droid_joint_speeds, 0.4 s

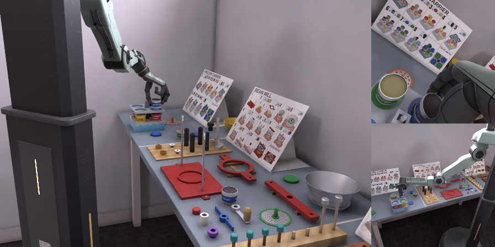R joints -23 43 46 -35 -78 75, 771 176 159, 0 0 -100, 67 -74 0, 44, tips 20 22 149, 31 85 150, 8 85 150, -13 51 67. Torso joints 786. Base. Camera -830 -785 600, 86 42 -29, 45 -90 2

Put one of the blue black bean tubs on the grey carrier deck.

[0.00, 0.03, -0.16, -0.02, 0.09, 0.07, 0.75, 0.000, 0.000, 0.000, 0.000, 0.000, 0.000, 0.000, 0.000, 0.000, 0.000, 0.000, 0.000, 0.000, 0.000, 0.000, 0.000]
